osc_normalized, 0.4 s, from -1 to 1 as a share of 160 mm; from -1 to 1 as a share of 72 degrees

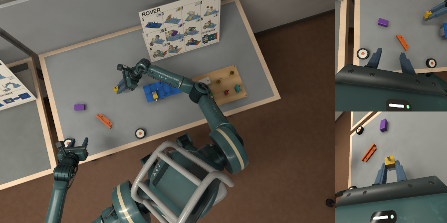R 574 59 873, 2 77 -64, 93 -25 -27, 23. L 402 332 973, 56 -25 -79, -41 -91 0, 50. Base. Camera 167 -7 2008, 15 -9 -99, -49 -87 0

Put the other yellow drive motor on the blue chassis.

[0.045, -0.214, 0.088, -0.188, 0.330, -0.172, 1.00, 0.000, 0.000, 0.000, 0.000, 0.000, 0.000, 0.09, 0.000, 0.000, 0.000]
